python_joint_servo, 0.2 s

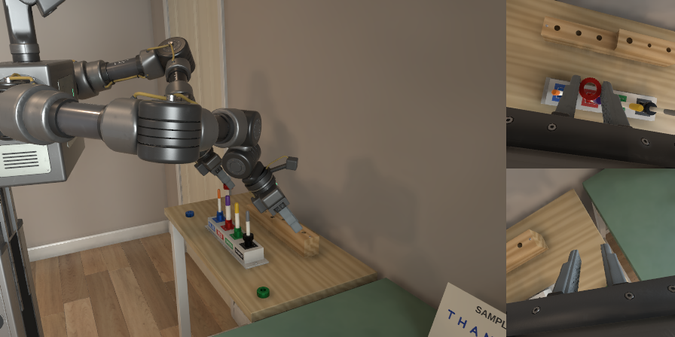R joints 88 45 -97 101 -63 -34 -34, 640 -319 175, 58 -6 -82, -10 -99 0, 29. L joints 105 -9 -121 102 -73 -22 33, 548 24 177, 56 11 -82, 19 -98 0, 29. Torso joints 784. Base. Camera 325 -1184 582, 23 93 -28, 97 -25 -2
right.servo_j([1.529, 0.783, -1.696, 1.771, -1.093, -0.594, -0.593])
right.gripper.move(0.029)
left.servo_j([1.831, -0.153, -2.109, 1.786, -1.279, -0.384, 0.576])
left.gripper.move(0.029)
torso.move(0.784)
base.move(0.000, 0.000, 0.000)

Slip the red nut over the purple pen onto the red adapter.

right.servo_j([1.529, 0.780, -1.696, 1.769, -1.093, -0.595, -0.593])
left.servo_j([1.816, -0.209, -2.104, 1.749, -1.290, -0.374, 0.600])
left.gripper.move(0.025)
